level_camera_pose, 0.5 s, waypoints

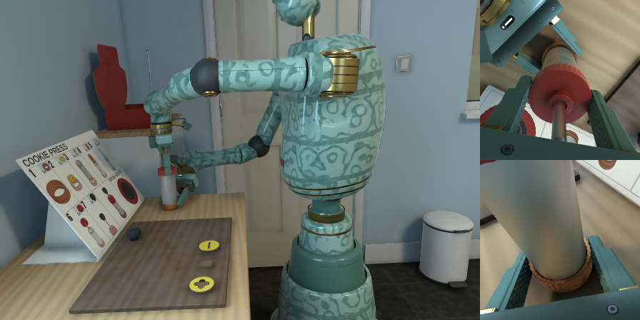R -256 414 1091, -28 46 -84, -95 1 32, 58. L -255 295 1089, 1 100 0, 31 0 -95, 58. Base. Camera 431, -1 25 97, 100 5 0
R436604523472546416405501532058 L436574522501600500531500405058 B500500500

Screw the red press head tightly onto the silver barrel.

R436604523472546416405502532048 L436574523501600501528501404072
